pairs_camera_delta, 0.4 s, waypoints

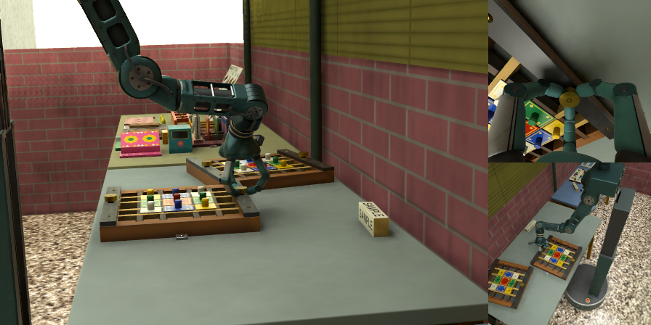R -7 78 1692, 3 98 18, 46 15 -88, 25, tips 0 -20 137, 18 10 138, -18 10 137. Base. Camera 438, -3 -98 -19

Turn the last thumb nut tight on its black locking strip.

position x=+0 y=+0 z=-1 rotation rx=+0.1 ry=+10.3 rz=+2.3 grip=-17 thumb thumb_x=+0 thumb_y=+12 thumb_z=-10 index index_x=-17 index_y=-10 index_z=-15 middle middle_x=+16 middle_y=-9 middle_z=-13
